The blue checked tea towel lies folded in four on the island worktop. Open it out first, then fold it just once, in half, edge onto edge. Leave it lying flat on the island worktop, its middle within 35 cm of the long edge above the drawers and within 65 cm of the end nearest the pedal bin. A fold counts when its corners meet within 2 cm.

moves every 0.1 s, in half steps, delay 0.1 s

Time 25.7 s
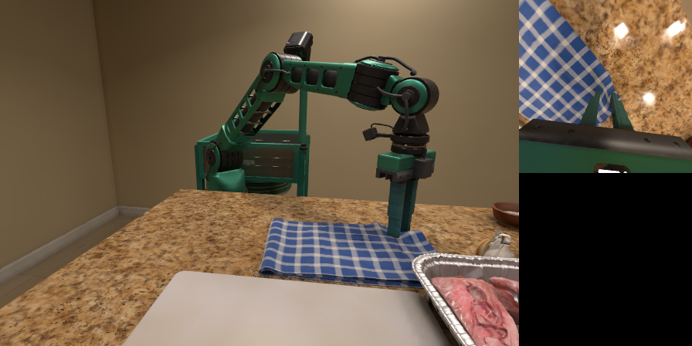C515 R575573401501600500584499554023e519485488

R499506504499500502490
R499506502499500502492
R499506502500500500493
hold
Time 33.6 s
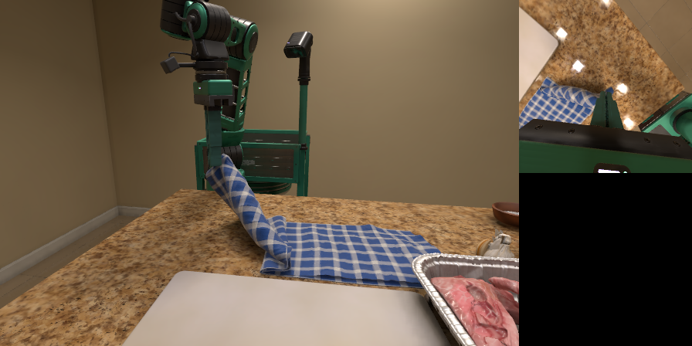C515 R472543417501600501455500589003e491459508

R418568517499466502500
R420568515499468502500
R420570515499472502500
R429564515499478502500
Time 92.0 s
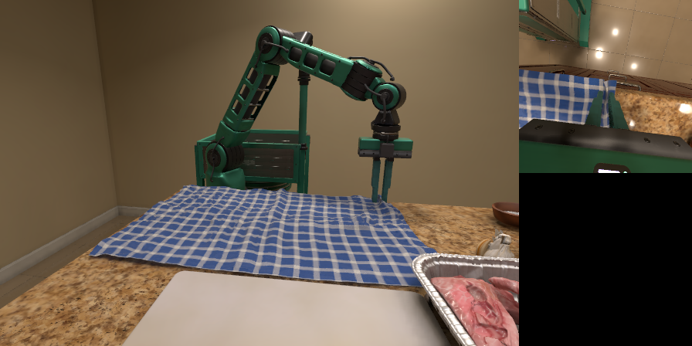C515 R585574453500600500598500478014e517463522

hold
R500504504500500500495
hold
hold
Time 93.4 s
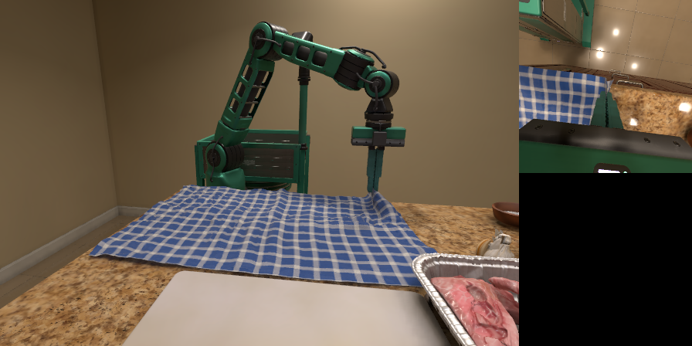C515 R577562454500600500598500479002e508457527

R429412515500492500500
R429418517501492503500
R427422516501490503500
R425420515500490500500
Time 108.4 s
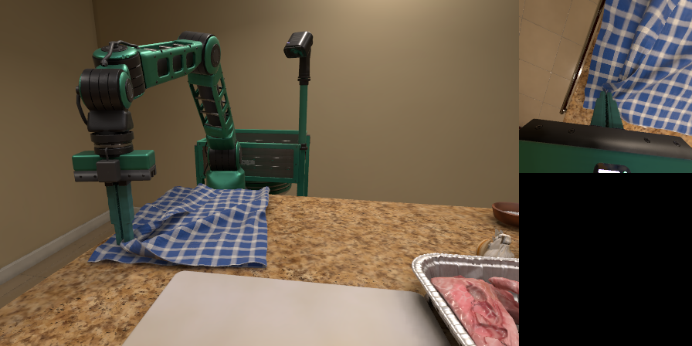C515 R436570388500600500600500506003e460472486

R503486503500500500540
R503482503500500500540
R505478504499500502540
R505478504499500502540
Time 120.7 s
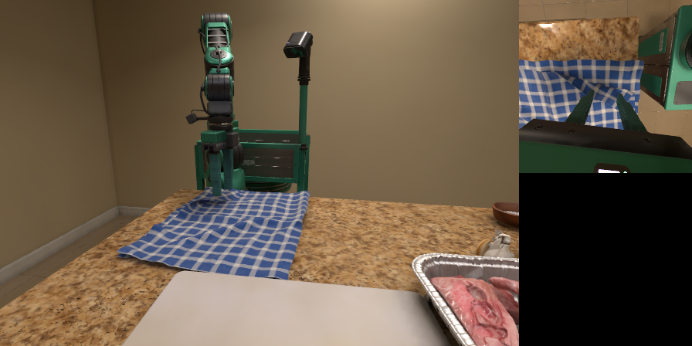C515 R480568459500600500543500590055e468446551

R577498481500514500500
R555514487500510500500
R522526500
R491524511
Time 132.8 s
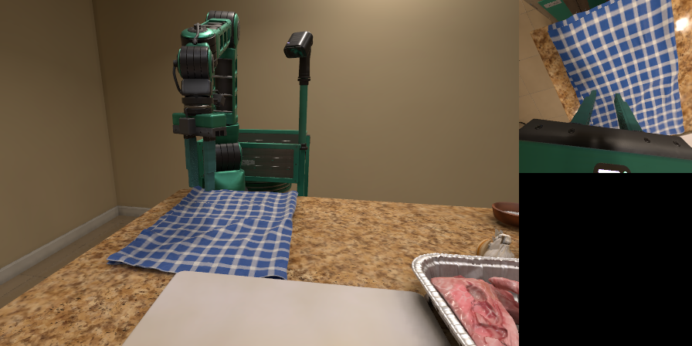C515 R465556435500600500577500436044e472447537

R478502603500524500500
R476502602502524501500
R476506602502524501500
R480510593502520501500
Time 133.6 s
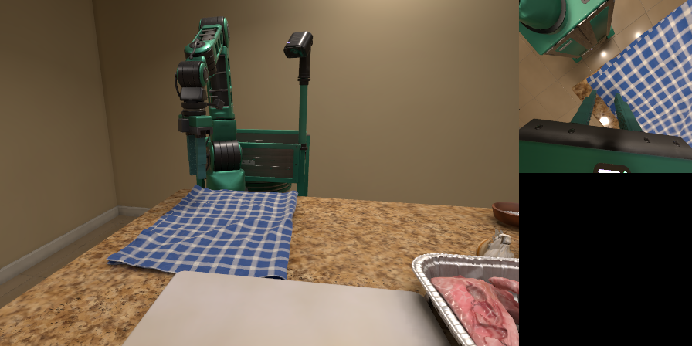C515 R456560472500600500555500416044e463446569

hold
hold
hold
hold
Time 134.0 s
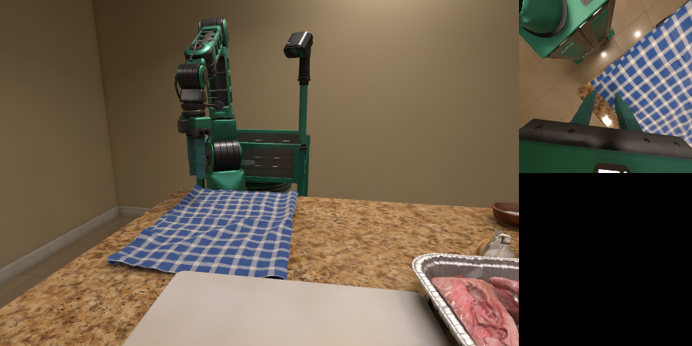C515 R456561473500600500553500415044e462446570

hold
hold
R500496500
hold
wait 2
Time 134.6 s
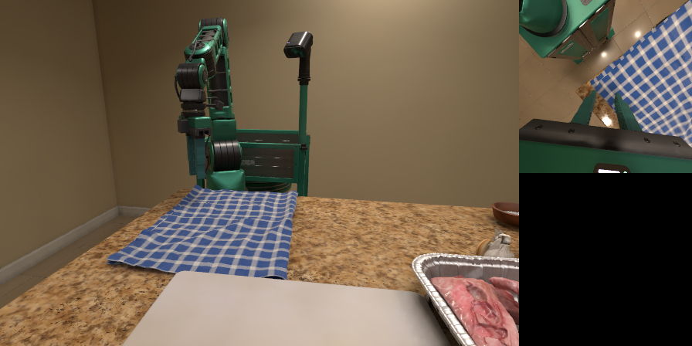C515 R456561473500600500553500415044e463446570

R503510503
R503524503
R501536503
R500540504
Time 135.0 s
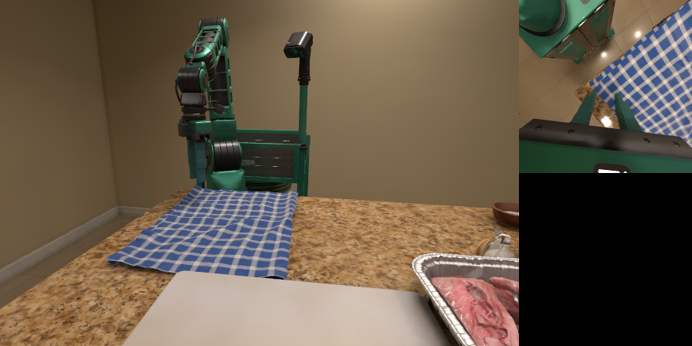C515 R456566473500600500554500416044e463446567

R501536503
R501524503500500500500
R501516503
R501512503
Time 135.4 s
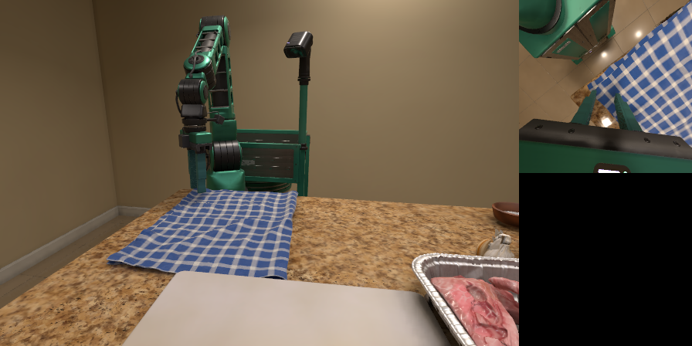C515 R456572473500600500553500415044e464446563

R501512503
R501510503
R501506503
hold
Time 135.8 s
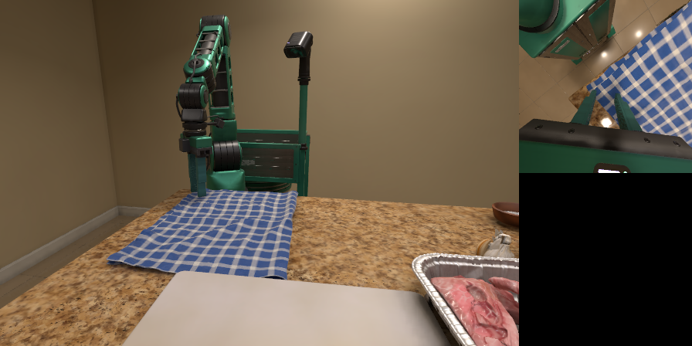C515 R456574473500600500553500415044e465446562

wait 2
R503504503500500500490
R505504504500500500490
R505504504500500500490
hold
R503504503500500500490
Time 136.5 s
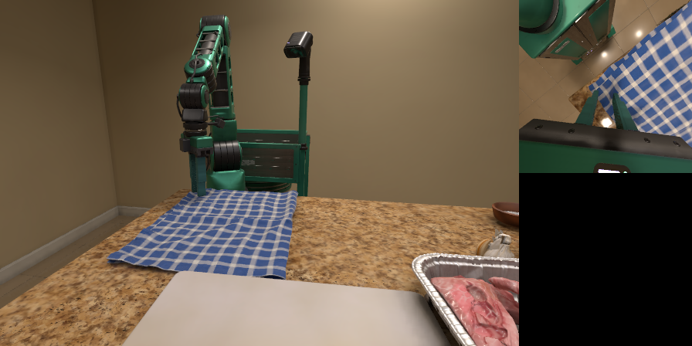C515 R456574473499600500553500415034e465446562

R503504503500498500490
R503504503500498500490
hold
R503504503498500499490
R502504505498500499490
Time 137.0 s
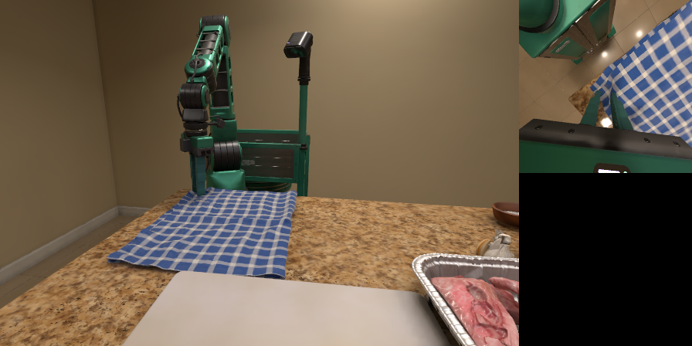C515 R456574473499600500554501416024e465446562

R502504505501500498490
R503504503501500498491
R503504503500500500493
hold
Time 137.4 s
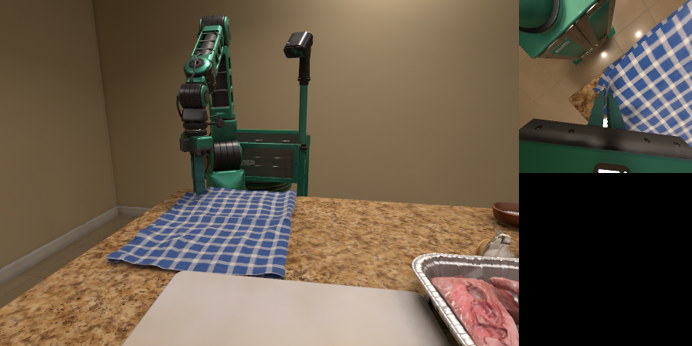C515 R456574473500600500554500416007e465446562

hold
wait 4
R501492503
R500480504
R502474516500500500495
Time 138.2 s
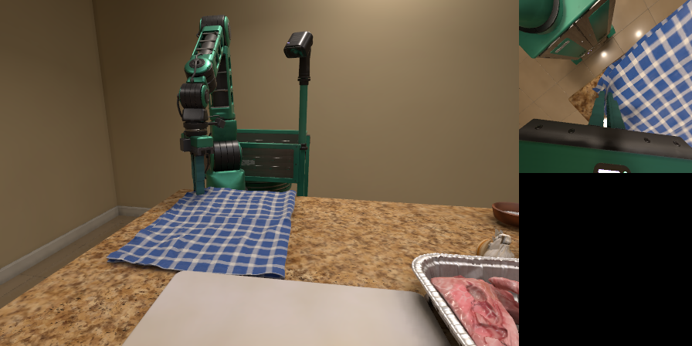C515 R456573474500600500554500416006e464446564

R507474526e491500501
R507490526
R506508517
R503516508
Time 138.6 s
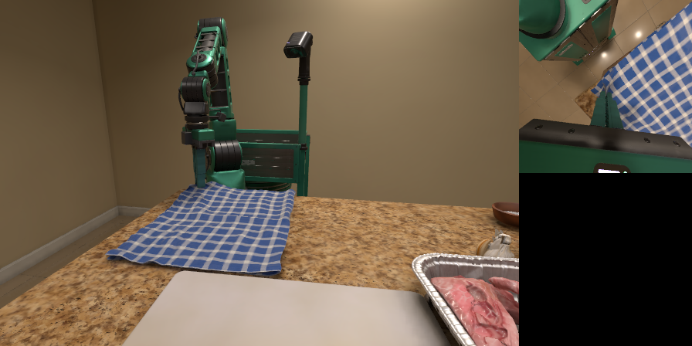C515 R457570478500600500554500416003e461446569

R501518503
hold
R501502503
hold
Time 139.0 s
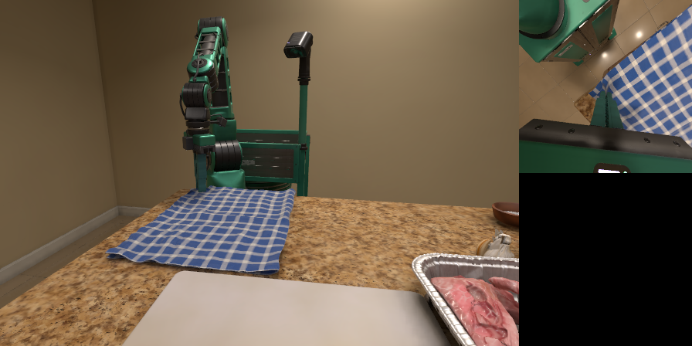C515 R457573478500600500554500416003e462446568

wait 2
R500498504500500500540
R497498507500500500540
R495498513500500500540
R491494516500500500531
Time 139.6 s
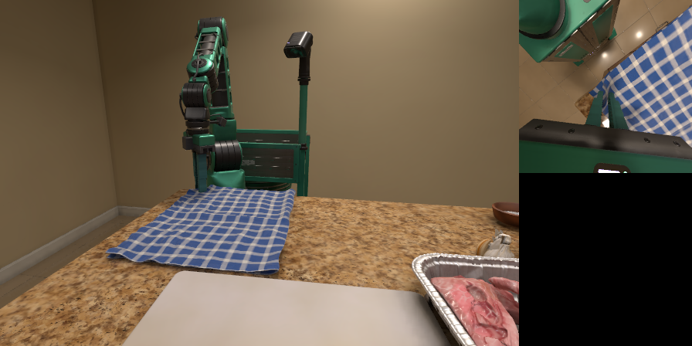C515 R457574479500600500554500416043e462446569

R491480516
R494466515
R500450506
R503438493
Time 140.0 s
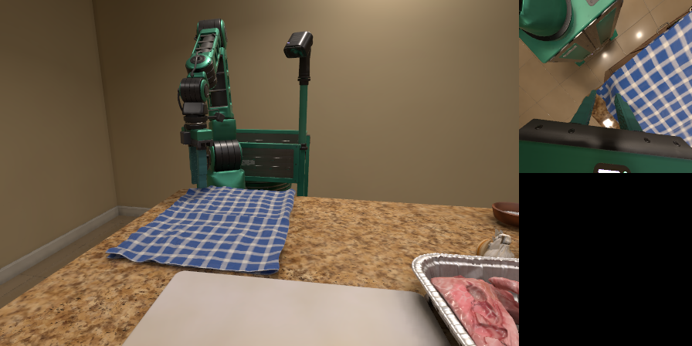C515 R455567481500600500553500416044e460447575

R513436473
R522440457
R521454459
R513468473
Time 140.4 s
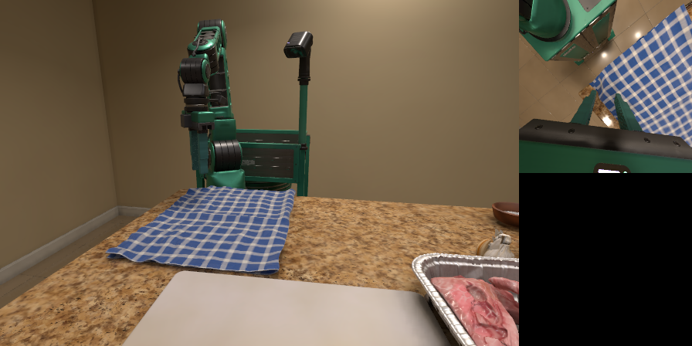C515 R458555474500600500554500416044e461447572

R507484488
R503494497
hold
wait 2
R503498488500496500540
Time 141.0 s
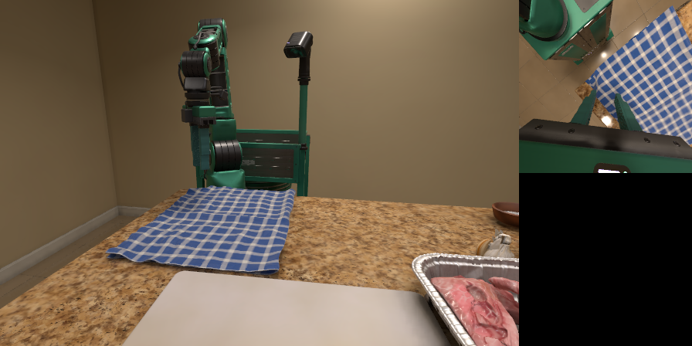C515 R459553472500600500554500416044e461446571

R506498470500490500540
R508500447500484500540
R509500428498480499540
R512502412498476499540
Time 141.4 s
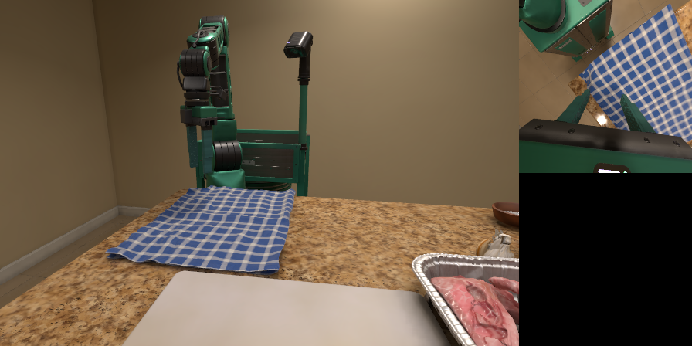C515 R461554461500600500562500422084e465446560

R513502404500472500540
R512502401500472500540
R512502399498472499524
R511502403498472499500
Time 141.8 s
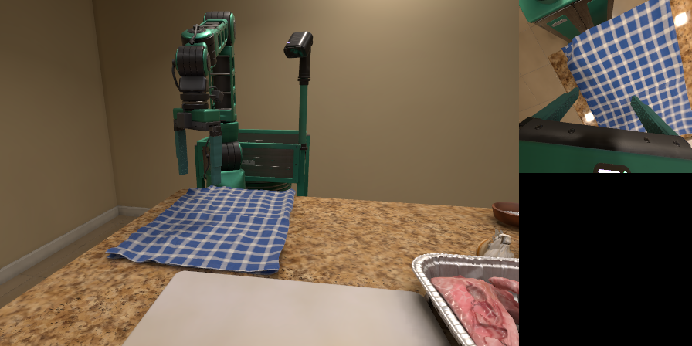C515 R463554439500600501577500436128e472447538

R512502401498472499500
R513502404498472499500
R514502400497472501500
R514504400497472501500
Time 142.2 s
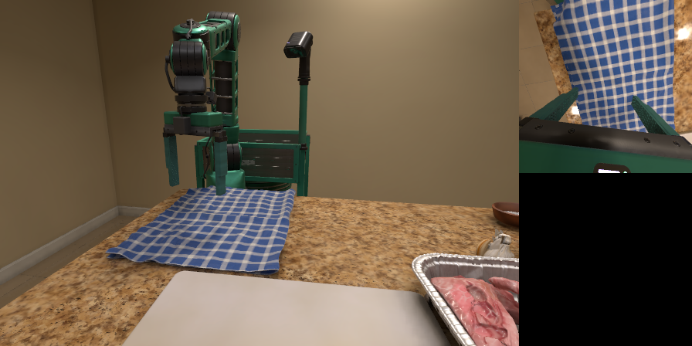C515 R465555417500600501589501454128e476453518

R512504401498474499500
R510514405498478499500
R511526408498480499500
R514536411498482499500
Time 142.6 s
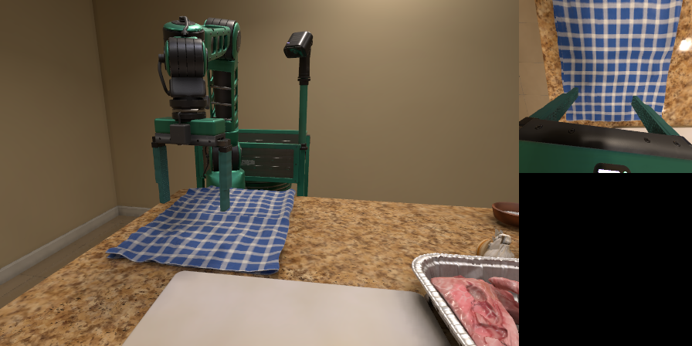C515 R468558396500600501596500471128e475463498

R511542418498486499500
R509548445498490499500
R504550474
R504538491
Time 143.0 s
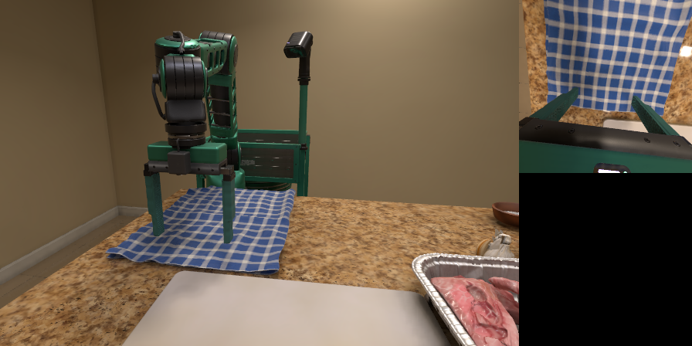C515 R469569383500600501598500478128e474473484

R502526501
R500516504
R501514503
hold
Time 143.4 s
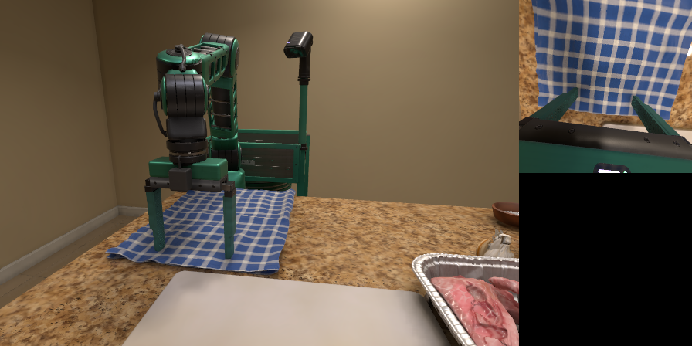C515 R470574383500600500598500478128e475474483

R501500503
hold
hold
R499500497
R496502488
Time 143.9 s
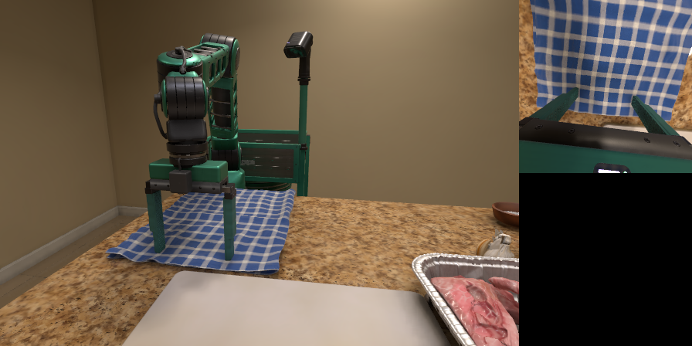C515 R470574382500600500598500478128e475474483

R496504479
R494504476
R497500481
R497494492
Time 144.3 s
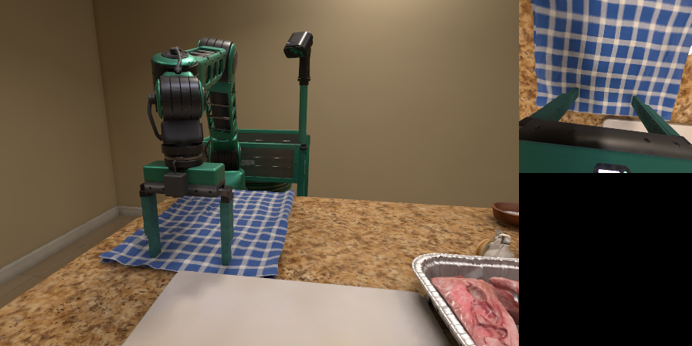C515 R468574377500600500598500478128e473478479

R500476500
R501452503
R501452503
R500476504
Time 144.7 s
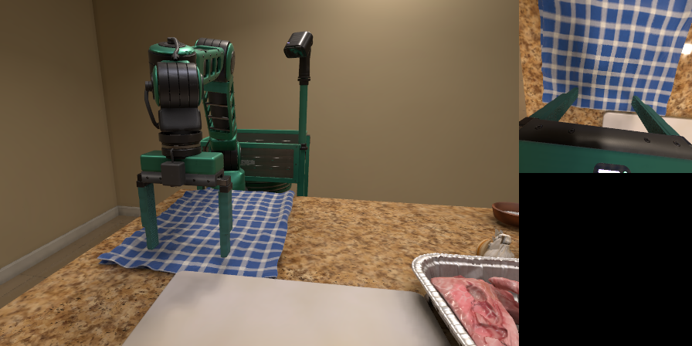C515 R468567377500600500597500478128e471477480

hold
R501498503
hold
hold
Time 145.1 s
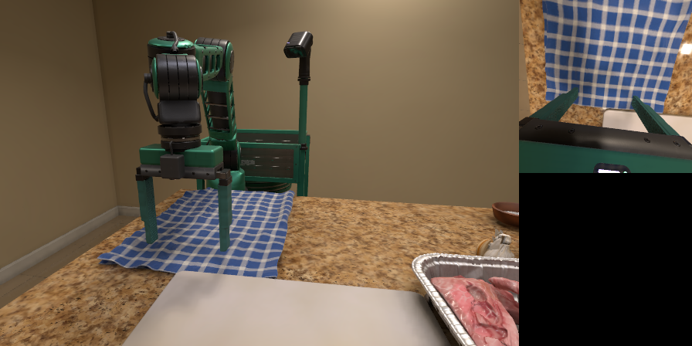C515 R468566377500600500597500478128e471477480

R501484507
R501468513
R501448520
R500434526
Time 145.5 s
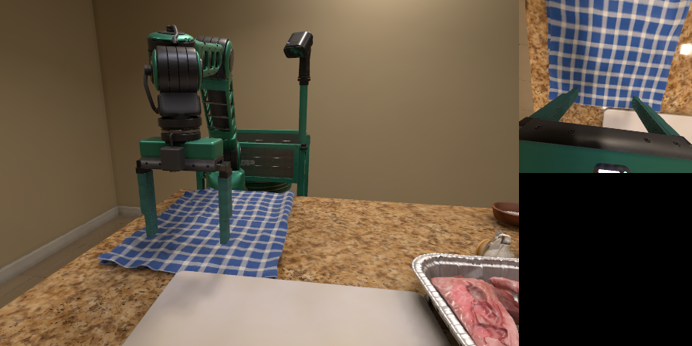C515 R468560379500600500597500478128e471474483

R501420535
R500414543
R501418552
R500420560
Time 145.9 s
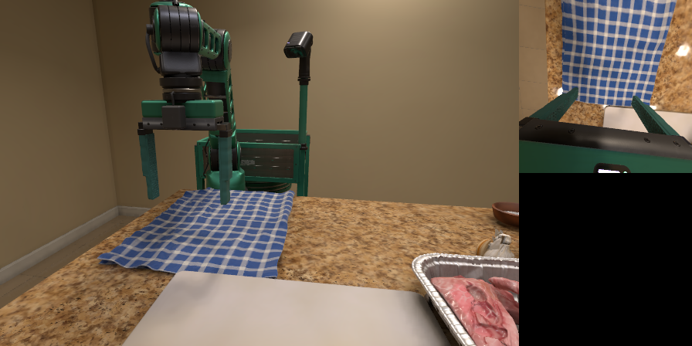C515 R468543387500600499597500478128e469467492

R500426565
R499428566
R499434562
R499446551
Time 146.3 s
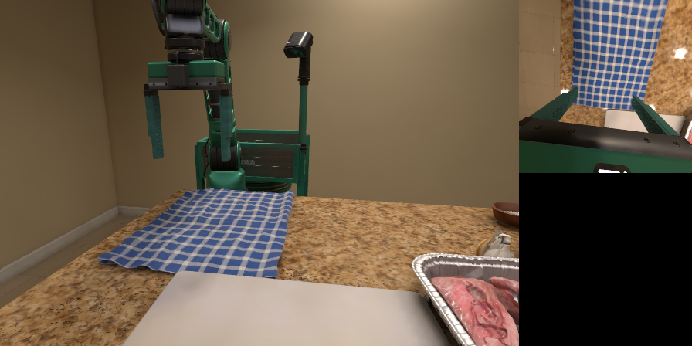C515 R468528400500600499597500478128e468459505

R500460539
R500472526
R500486515
hold
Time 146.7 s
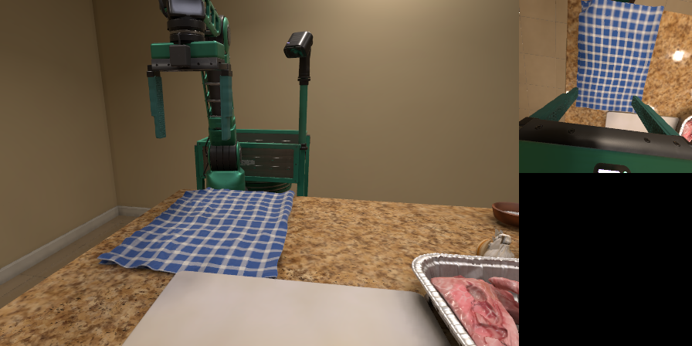C515 R468522406500600500597500478128e467456511

hold
hold
hold
hold
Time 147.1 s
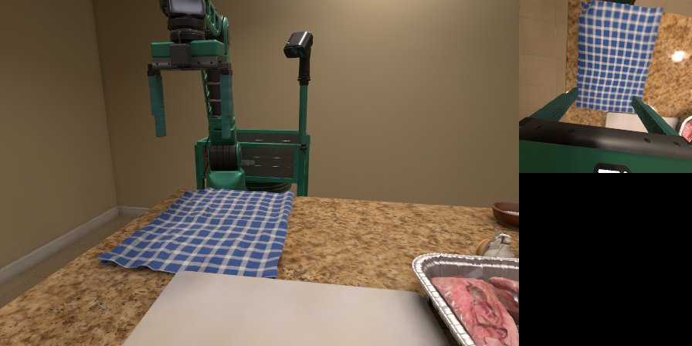C515 R468522406500600500597500478128e467456511

hold
hold
hold
hold
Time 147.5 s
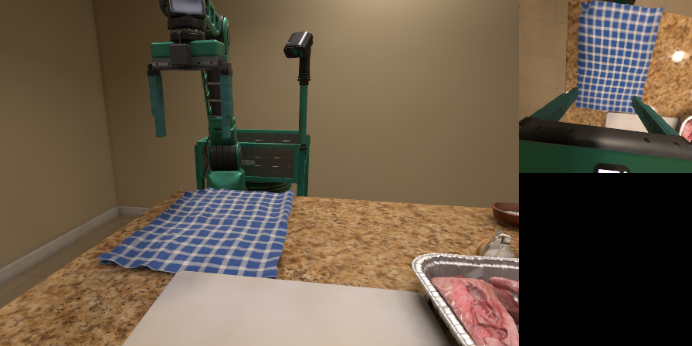C515 R468522406500600500598500478128e467456511

done
